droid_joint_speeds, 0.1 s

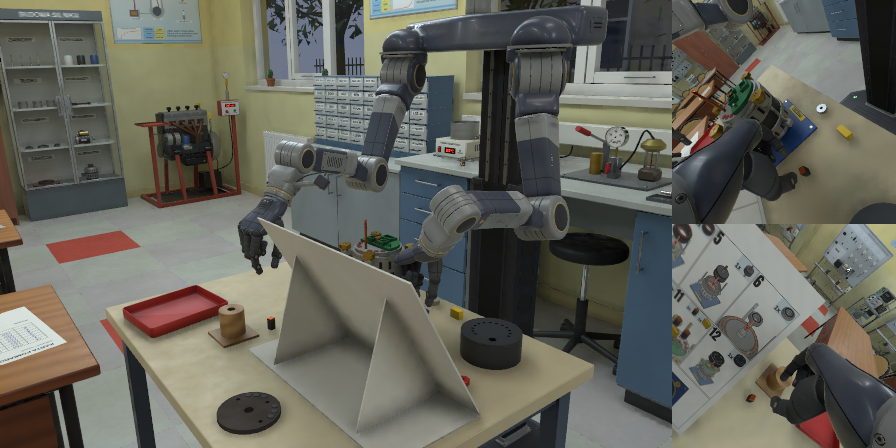R joints -19 43 -1 61 -3 -67 7, 637 -10 964, -1 0 -100, 97 23 -1, 14, tips 15 26 124, 15 67 125, 6 44 75, -10 40 66, -22 39 60. L joints 43 22 -37 83 51 -108 -96, 403 205 903, 0 0 -100, 16 99 0, 14, tips 15 -26 124, 15 -67 125, 6 -44 74, -9 -40 66, -21 -39 60. Torso joints 700. Base. Camera 1138 953 1360, -55 -79 -28, -81 58 -3

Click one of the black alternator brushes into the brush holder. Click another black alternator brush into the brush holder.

[0.00, -0.14, -0.01, -0.52, -0.03, 0.66, 0.07, 0.85, 0.000, 0.000, 0.000, 0.000, 0.000, 0.000, 0.000, 0.000, 0.000, 0.000, 0.000, 0.000, 0.000, 0.000, 0.000, 0.00, -0.05, -0.02, -0.13, -0.06, 0.12, -0.12, 0.85, 0.000, 0.000, 0.000, 0.000, 0.000, 0.000, 0.000, 0.000, 0.000, 0.000, 0.000, 0.000, 0.000, 0.000, 0.000, 0.000, 0.000, 0.000, 0.00]
